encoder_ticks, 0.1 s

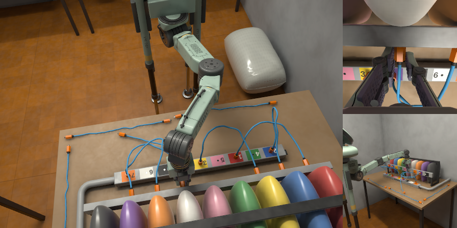R joints -20 101 82 54 -91 -98 -35, 903 -86 153, 11 0 -99, 2 -100 0, 17. Torso joints 598. Base. Camera 1200 -120 1078, -53 4 -85, 16 99 -5
1821,3201,2980,2659,1013,934,1646,17,598,0,0,2048

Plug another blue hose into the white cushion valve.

1820,3201,2979,2661,1013,933,1645,30,598,0,0,2048
